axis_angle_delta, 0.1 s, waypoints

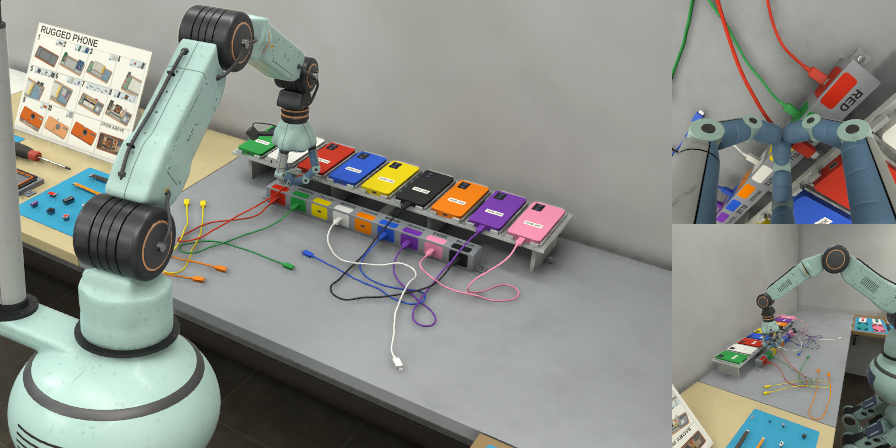R 545 56 85, -11 0 -99, 99 0 -11, 2, tips 0 -11 131, 8 3 132, -7 2 132. Base. Camera -874 -842 1019, 74 41 -53, 48 -87 0

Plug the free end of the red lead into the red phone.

position: 1.0 -0.1 -0.3; rotation: 0.21 0.65 0.73 1.5; gripper: 0.0; thumb: 0.0 0.1 -0.1; index: -0.4 -0.1 -0.3; middle: 0.6 -0.1 -0.3
base: 0.0 0.0 0.0
